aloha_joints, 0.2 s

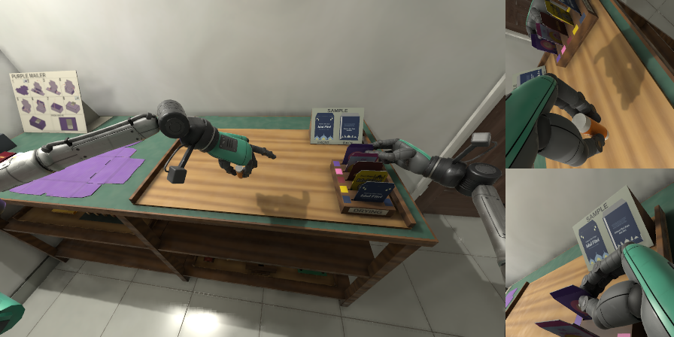R joints 56 17 -5 51 98 -66 1, 697 -144 856, -10 98 -15, 99 11 1, 0, tips 15 41 123, 22 51 124, 6 51 125, -10 43 56, -22 42 51. L joints 84 72 -69 121 86 -55 -36, 514 193 868, 34 14 -93, -25 97 5, 12, tips 16 -32 124, 21 -59 127, 4 -58 126, -26 -137 105, -20 -37 55. Torso joints 159. Base. Head 18 29. Camera 190 28 1205, 69 27 -67, 30 -95 -7
[1.462, 1.257, -1.211, 2.105, 1.500, -0.961, -0.628, 0.12, 0.016, -0.032, 0.124, 0.021, -0.059, 0.127, 0.004, -0.058, 0.126, -0.026, -0.137, 0.105, -0.020, -0.037, 0.055, 0.972, 0.294, -0.092, 0.892, 1.703, -1.149, 0.014, 0.00, 0.015, 0.041, 0.123, 0.022, 0.051, 0.124, 0.006, 0.051, 0.125, -0.010, 0.043, 0.056, -0.022, 0.042, 0.051, 0.159, 0.000, 0.000, 0.000, 0.315, 0.511]

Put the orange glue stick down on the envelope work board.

[1.462, 1.257, -1.211, 2.105, 1.500, -0.961, -0.628, 0.00, 0.017, -0.043, 0.121, 0.021, -0.051, 0.124, 0.004, -0.053, 0.123, -0.026, -0.137, 0.105, -0.020, -0.037, 0.055, 0.972, 0.295, -0.093, 0.892, 1.702, -1.149, 0.015, 0.00, 0.017, 0.054, 0.117, 0.022, 0.050, 0.124, 0.006, 0.047, 0.123, -0.010, 0.042, 0.056, -0.022, 0.042, 0.051, 0.159, 0.000, 0.000, 0.000, 0.315, 0.511]
